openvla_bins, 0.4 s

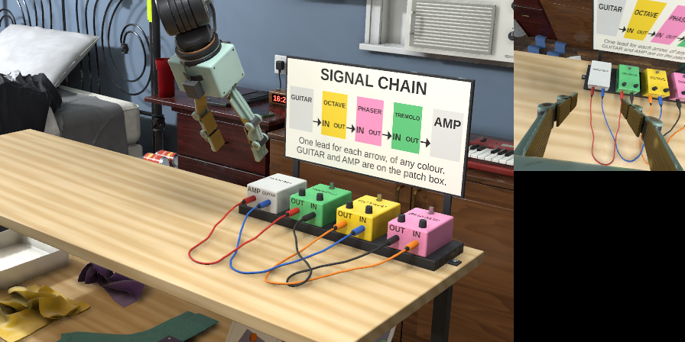R -42 -56 1690, 29 74 60, 77 19 -60, 110. Camera 640, 1 -96 -29

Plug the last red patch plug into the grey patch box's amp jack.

done
